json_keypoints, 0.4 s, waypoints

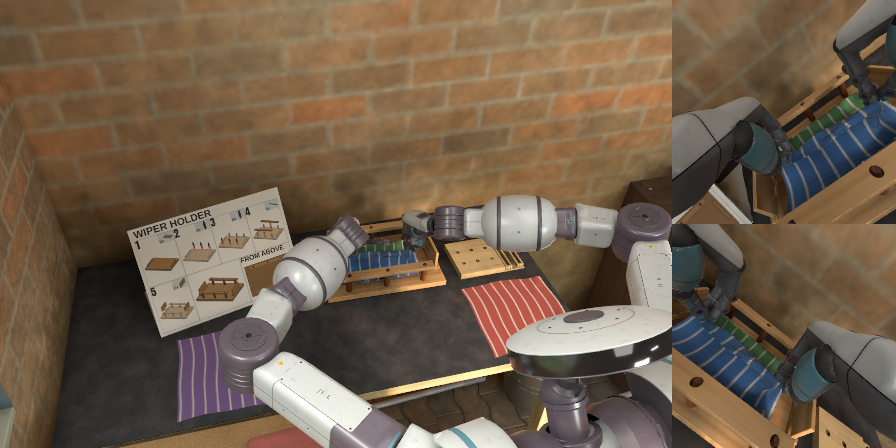R 910 -97 83, 18 0 -98, 98 1 18, 0, tips 13 50 150, 31 57 153, 6 72 152. L 945 85 88, 19 -4 -98, -95 26 -19, 0, tips 23 -53 151, 30 -70 154, 6 -66 152. Base. Camera -265 565 1261, 73 -26 -63, -35 -94 -1
{"right": {"points": [888.7, -96.8, 201.4, 900.6, -96.8, 81.6, 920.3, -96.6, 85.2], "thumb": [13.3, 50.2, 149.5], "index": [31.2, 57.2, 153.1], "middle": [5.8, 71.8, 151.9]}, "left": {"points": [923.0, 90.4, 206.2, 935.9, 87.9, 86.5, 954.8, 82.7, 90.3], "thumb": [22.6, -52.9, 150.8], "index": [29.7, -70.5, 153.9], "middle": [5.6, -66.3, 152.3]}, "base": [0.0, 0.0, 0.000]}

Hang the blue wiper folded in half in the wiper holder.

{"right": {"points": [912.1, -101.6, 183.4, 930.2, -101.7, 64.3, 949.6, -101.5, 69.0], "thumb": [23.3, 62.1, 145.6], "index": [28.3, 45.4, 148.1], "middle": [5.9, 72.1, 151.7]}, "left": {"points": [954.5, 87.2, 186.6, 968.6, 84.5, 67.1, 987.5, 79.2, 71.1], "thumb": [24.0, -68.3, 144.5], "index": [29.1, -57.7, 148.7], "middle": [5.9, -62.9, 150.6]}, "base": [0.6, -0.1, 0.000]}
